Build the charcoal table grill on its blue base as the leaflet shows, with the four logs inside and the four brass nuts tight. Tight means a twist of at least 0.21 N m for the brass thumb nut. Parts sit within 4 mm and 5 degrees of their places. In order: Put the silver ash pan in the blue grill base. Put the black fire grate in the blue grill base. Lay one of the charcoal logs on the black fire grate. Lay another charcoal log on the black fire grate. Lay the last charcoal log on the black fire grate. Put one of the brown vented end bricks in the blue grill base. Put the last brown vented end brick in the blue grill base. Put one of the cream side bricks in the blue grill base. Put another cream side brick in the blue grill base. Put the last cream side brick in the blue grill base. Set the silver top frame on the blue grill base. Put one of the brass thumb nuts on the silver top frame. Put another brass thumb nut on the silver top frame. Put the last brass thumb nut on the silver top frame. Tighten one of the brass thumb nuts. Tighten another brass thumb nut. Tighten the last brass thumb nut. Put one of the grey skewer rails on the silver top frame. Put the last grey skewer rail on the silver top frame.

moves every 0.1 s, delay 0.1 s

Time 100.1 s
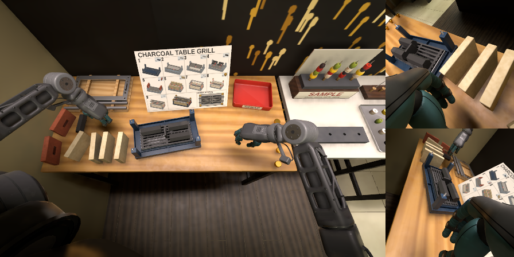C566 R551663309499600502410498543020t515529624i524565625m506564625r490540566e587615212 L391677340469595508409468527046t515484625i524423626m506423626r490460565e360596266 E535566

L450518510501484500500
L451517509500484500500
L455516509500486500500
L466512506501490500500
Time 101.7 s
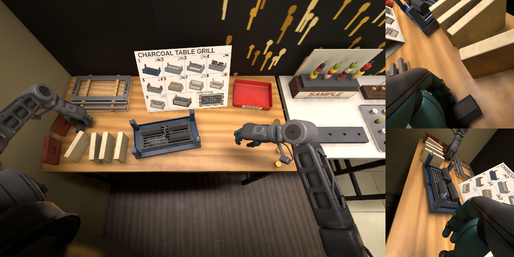C566 R551663309499600502410498543020t515529624i524565625m506564625r490540566e587615212 L362698345469595498405469497046t515484625i524423626m506423626r490460565e366604272 E535566

hold
hold
Lt500494500i500507500m500505500
hold
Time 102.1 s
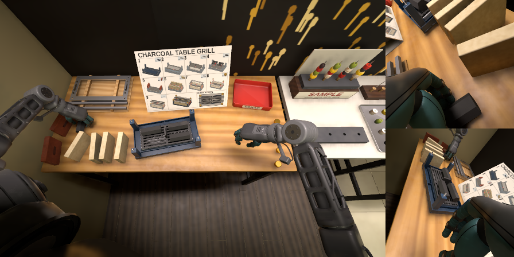C566 R551663309499600502410498543020t515529624i524565625m506564625r490540566e587615212 L362699345469595499405469497043t515482625i524425626m506424626r490460565e367605272 E535566

Lt500494500i500508500m500506500
Lt500495500i500508500m500506500
Lt500495500i500508499m500506500
Lt500500499i499502499m500506500
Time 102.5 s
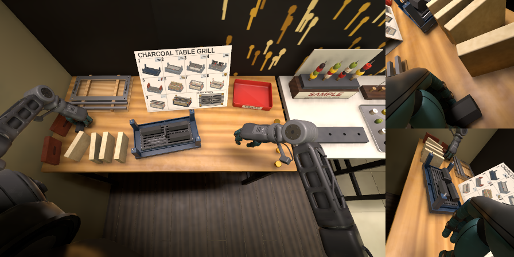C566 R551663309499600502410498543020t515529624i524565625m506564625r490540566e587615212 L362699345469595499405469497031t514478625i524433626m506432626r490460565e367605272 E535566

Lt501494499i499505499m500501499
Lt501489498i499506499m500502499r500500499
Lt501484497i499508498m500503498r500500497
Lm500505498
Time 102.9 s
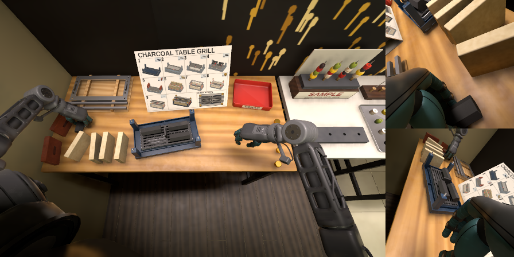C566 R551663309499600502410498543020t515529624i524565625m506564625r490540566e587615212 L362699345469595499405469497029t514477625i524434626m507432625r490460564e367605272 E535566

Lt502486497i499509498r500500497
Lr500500497
L501499500
L502494500500501500500r500500497
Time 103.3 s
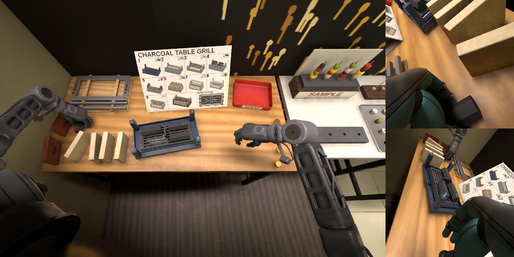C566 R551663309499600502410498543020t515529624i524565625m506564625r490540566e587615212 L362699345469595499405469497029t514477625i524434626m507432625r490460561e367605272 E535566

L506488500500503500500
L516481501500506500500r500499497
L527477500500510500500
L537473500500513500500
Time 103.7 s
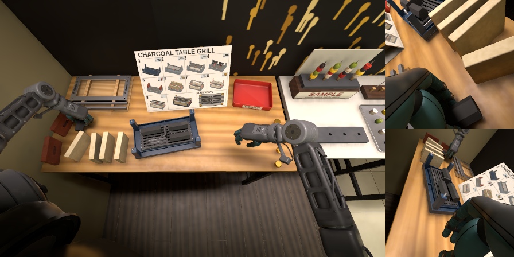C566 R551663309499600502410498543020t515529624i524565625m506564625r490540566e587615212 L369691346469595502405468505029t514477625i524434626m507432625r490459557e364601270 E535566

L544472500500515500500r499499499
L547472500499516499500e495486506
L547472500499517499500
L546472500500517500500
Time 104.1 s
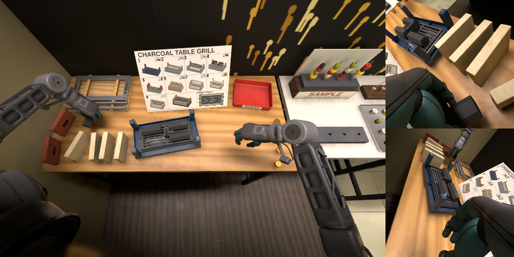C566 R551663309499600502410498543020t515529624i524565625m506564625r490540566e587615212 L388679346470595509409469527029t514477625i524434626m507432625r489458556e362596271 E535566

L547473498500517500500
L546475496499518500500
L546477494499518499500
L545480491500518499500
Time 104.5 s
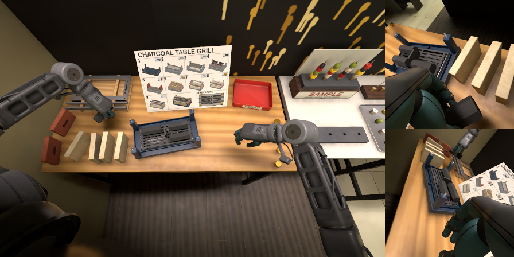C566 R551663309499600502410498543020t515529624i524565625m506564625r490540566e587615212 L407669345473595516419469549029t514477625i524434626m507432625r489458556e363592277 E535566

L544483488500518500500e504487519
L541486486500519500500e504484520
L540488484499519499500e506483522
L538491481499519499500e507483522
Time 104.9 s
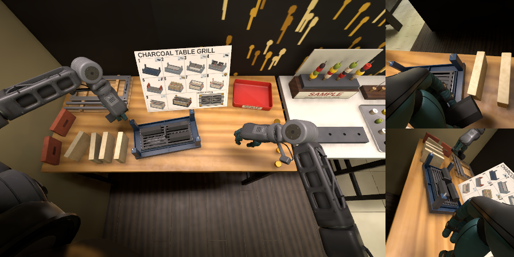C566 R551663309499600502410498543020t515529624i524565625m506564625r490540566e587615212 L423663340478595522433468567029t514477625i524434626m507432625r489458556e364588283 E535566

L536494480500518500500e508480523
L528497482500515500500e508479521
L521498485500511499500
L517499487499509499500e508484515
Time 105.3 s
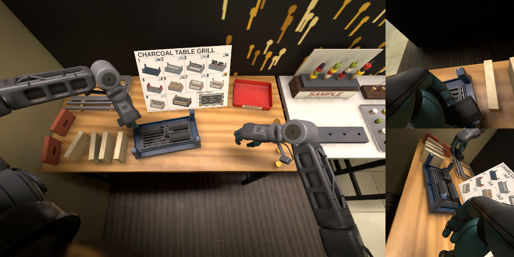C566 R551663309499600502410498543020t515529624i524565625m506564625r490540566e587615212 L438661331484595527452469582029t514477625i524434626m507432625r489458556e368577295 E535566

L517500487499509499500t503486497r500499500e508493512
L519502485500512500500e507520503
L525505480500514500500
L529514478500515499500
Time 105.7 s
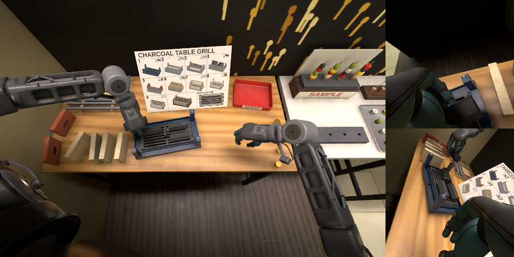C566 R551663309499600502410498543020t515529624i524565625m506564625r490540566e587615212 L447662324489595529467470589029t515477625i524434626m507432625r489457556e371584297 E535566

L528524480500515500500
L521535484500512500500
L511542492500506500500
L502538498
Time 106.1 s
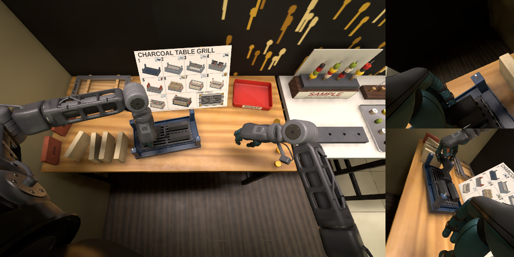C566 R551663309499600502410498543020t515529624i524565625m506564625r490540566e587615212 L456675318495595530482470594029t515477625i524434626m507432625r489457556e378602295 E535566

L500527500
L500514500
L500505500
L499501500
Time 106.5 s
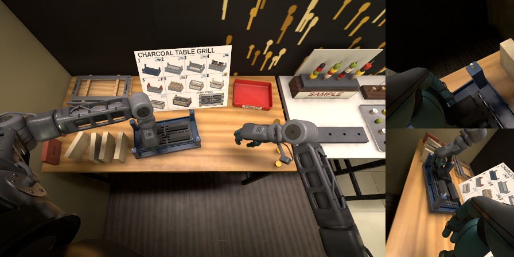C566 R551663309499600502410498543020t515529624i524565625m506564625r490540566e587615212 L456683318495595530482470594029t515477625i524434626m507432625r489457556e380606293 E535566

hold
hold
L500502499501499500500
L501506498503497501500
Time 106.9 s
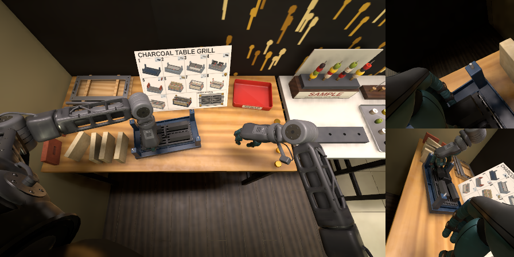C566 R551663309499600502410498543020t515529624i524565625m506564625r490540566e587615212 L456683318495595531481469593029t515477625i524434626m507432625r489457556e380606293 E535566

L501510497503497502500
L501511498502498501500
L500508500
L499503500
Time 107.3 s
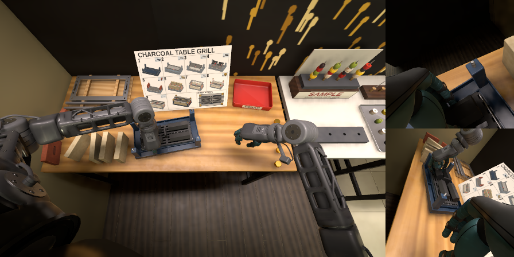C566 R551663309499600502410498543020t515529624i524565625m506564625r490540566e587615212 L456687318492594533479466592029t515477625i524434626m507432625r489457556e381608292 E535566

hold
hold
hold
Le501506495
Le502514488
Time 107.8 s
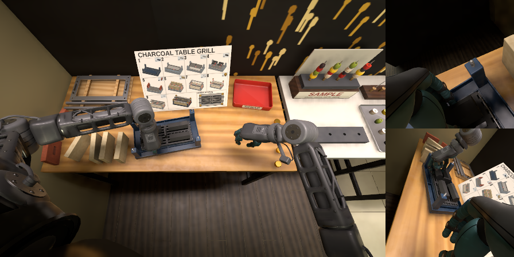C566 R551663309499600502410498543020t515529624i524565625m506564625r490540566e587615212 L456687318492594533479466592029t515477625i524434626m507432625r489457556e381609291 E535566

L501500499e504519484
Le505520482
L500500500t501489498i499507498m499503499e506520481
Lt500496499i500503499m500501499e505514487
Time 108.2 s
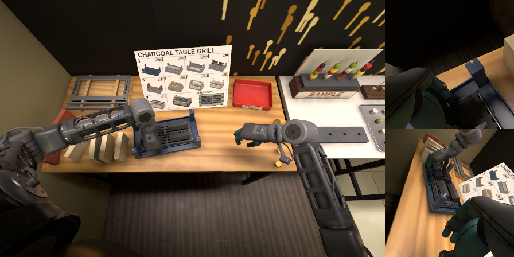C566 R551663309499600502410498543020t515529624i524565625m506564625r490540566e587615212 L456687318492594533479466592029t515477625i524434626m507432625r489457556e382617284 E535566

Lt500501500i500499500m500499500
Lt500503500i500497500m500497500
Lt500505500i500495500m500495500
Lt500508500i499488499m500491500r500502504
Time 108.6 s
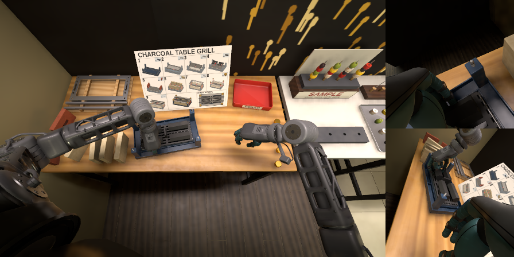C566 R551663309499600502410498543020t515529624i524565625m506564625r490540566e587615212 L456687318492594533479466591036t515480625i525430626m507429625r489457556e383618282 E535566

Lt500504500i499491499m500494500r501503506
Li499496499r501502507
Lt500499500r500501505
Li500501500r500500504
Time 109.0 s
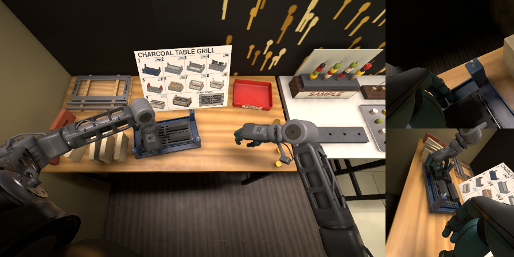C566 R551663309499600502410498543020t515529624i524565625m506564625r490540566e587615212 L456687318492594533479466591047t515484625i524422625m507423625r490460564e383618283 E535566

L500499500
L500494500
L499486500500499500500
L494475502499494500500
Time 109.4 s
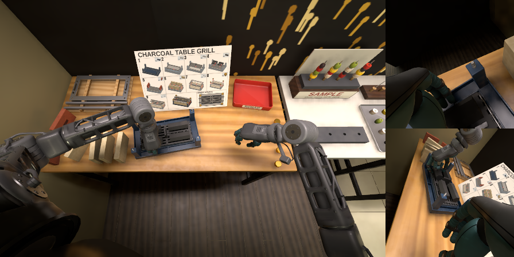C566 R551663309499600502410498543020t515529624i524565625m506564625r490540566e587615212 L456684317492594533478466591046t515484625i524423625m507423625r490460566e382617283 E535566

L488467504499487500500
L481471506498478500500e482486491
L475481506497472499500e481489483
L472490507497469498500e482494476
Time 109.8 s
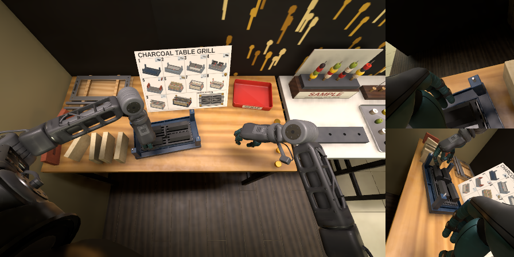C566 R551663309499600502410498543020t515529624i524565625m506564625r490540566e587615212 L450674319485595528458468585046t515484625i524423625m507423625r490460566e377613282 E535566

L471494508498469499500e485497473
L472497508498469499500
L473499508498469498500
L472500508499469498500
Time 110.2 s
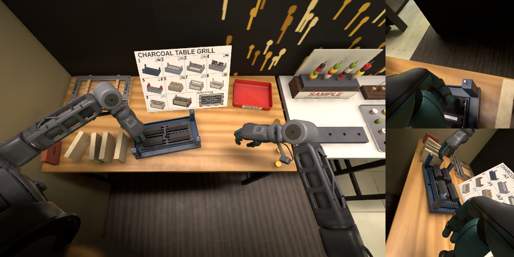C566 R550667308499600502410498543020t515529624i524565625m506564625r490540566e586619212 L435675322477596514420473554046t515484625i524423625m507423625r490460566e369615267 E535566

L472500508500469498500
L472500508500469498500
L472501508500470497500
L472501508500470497500
